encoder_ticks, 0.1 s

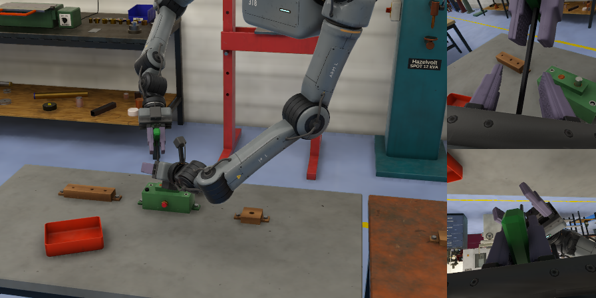R joints 4 64 -51 114 -20 -6 34, 349 -177 239, 34 66 -67, -90 43 -4, 22. L joints 9 -8 -13 53 -66 -10 128, 373 -155 189, 5 -96 -26, -91 6 -41, 52. Torso joints 749. Base. Camera 1126 1268 971, -52 -75 -41, -82 57 0
2099,2781,1465,3348,1816,1985,2430,22,2152,1962,1902,2647,1302,1930,3501,52,749,0,0,2048

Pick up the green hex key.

2099,2782,1465,3348,1815,1985,2430,0,2135,1993,1898,2699,1282,1940,3537,52,749,0,0,2048
